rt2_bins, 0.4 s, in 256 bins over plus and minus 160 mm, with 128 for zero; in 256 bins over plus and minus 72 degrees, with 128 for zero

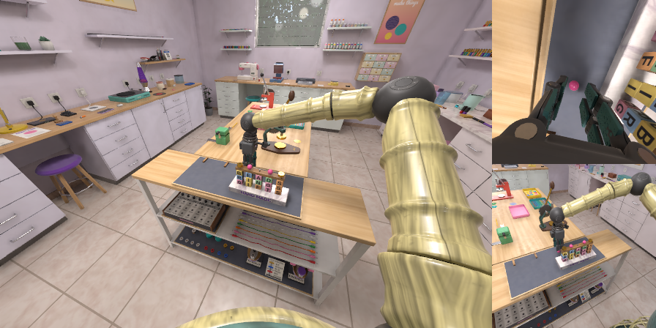R 803 -181 73, -1 0 -100, -83 55 0, 34. Base. Head -12 36. Camera 136 -19 578, 79 -17 -59, -21 -98 0

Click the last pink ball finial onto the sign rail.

0 128 128 117 128 128 128 178 128 128 128 128 128
